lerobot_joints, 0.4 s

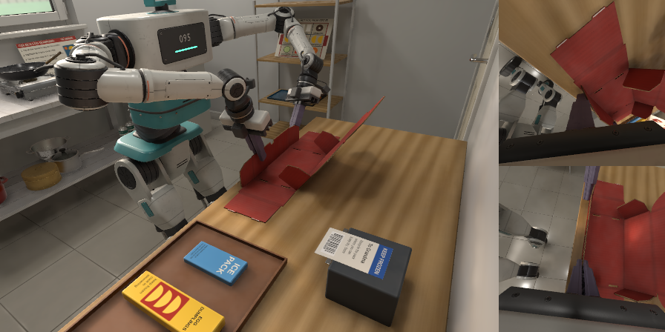R joints 91 42 -101 107 -83 57 -29, 445 -66 57, 3 42 -91, 100 0 4, 2. L joints 99 57 -122 103 -55 45 86, 437 162 30, -1 -57 -82, 88 -40 27, 0. Torso joints 322. Base. Camera 867 -747 480, -49 72 -50, 84 54 -5
{"right_j1.pos": 90.6, "right_j2.pos": 41.9, "right_j3.pos": -100.8, "right_j4.pos": 106.7, "right_j5.pos": -82.6, "right_j6.pos": 56.6, "right_j7.pos": -29.1, "right_grip.pos": 2, "left_j1.pos": 99.3, "left_j2.pos": 56.7, "left_j3.pos": -121.6, "left_j4.pos": 103.5, "left_j5.pos": -55.2, "left_j6.pos": 45.3, "left_j7.pos": 86.0, "left_grip.pos": 0, "t1.pos": 321.9, "forward.pos": 0.0, "left.pos": 0.0, "turn_left.pos": 0.0}

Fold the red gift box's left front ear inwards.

{"right_j1.pos": 90.8, "right_j2.pos": 41.9, "right_j3.pos": -100.6, "right_j4.pos": 106.9, "right_j5.pos": -82.2, "right_j6.pos": 56.8, "right_j7.pos": -29.0, "right_grip.pos": 0, "left_j1.pos": 98.0, "left_j2.pos": 45.0, "left_j3.pos": -120.0, "left_j4.pos": 91.4, "left_j5.pos": -48.4, "left_j6.pos": 47.5, "left_j7.pos": 89.9, "left_grip.pos": 0, "t1.pos": 317.9, "forward.pos": 0.0, "left.pos": 0.1, "turn_left.pos": 0.0}
